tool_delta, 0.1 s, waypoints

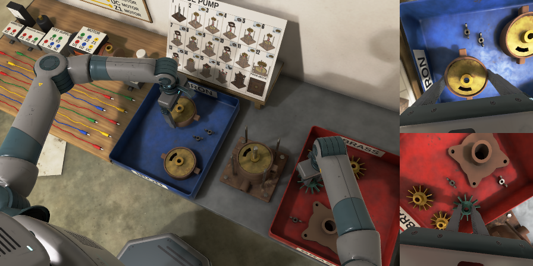R 238 1106 327, 0 100 0, -94 0 -33, 27. L -210 1103 613, 0 100 0, -43 0 -90, 120. Base. Camera 1980, -11 90 42, 99 12 0

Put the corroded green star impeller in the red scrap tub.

R501500513500500500473 L499500496500500501490 B500500500
